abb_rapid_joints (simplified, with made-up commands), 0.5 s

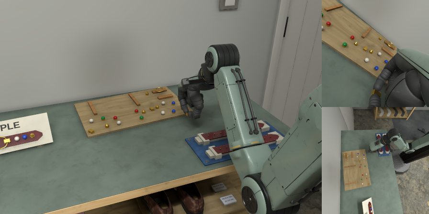R joints 23 16 120 3 -99 -3, 587 -177 903, 1 0 -100, 95 -30 1, 1, tips 22 41 128, 24 69 131, 8 52 85, -13 49 75. Torso joints 577. Base. Camera -10 431 1393, 68 -56 -48, -64 -77 -1
MoveAbsJ [22.7,16.1,120.2,3.5,-98.9,-3.4], v10, fine, tool0;
g_MoveTo 0.8;
Set_thumb [22.2,40.7,128.3];
Set_index [24.3,68.8,130.9];
Set_middle [8.4,52.4,84.8];
Set_ring [-13.4,49.5,75.0];
Set_torso [576.8];
Set_base [0.0,0.0,0.0];

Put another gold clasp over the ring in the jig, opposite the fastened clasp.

MoveAbsJ [35.0,9.2,128.7,9.6,-101.6,-10.6], v300, fine, tool0;
g_MoveTo 0.0;
Set_thumb [22.8,42.9,128.1];
Set_index [24.5,67.5,130.0];
Set_middle [8.3,52.4,84.6];
Set_ring [-13.4,48.9,74.8];
Set_base [0.1,0.0,0.0];
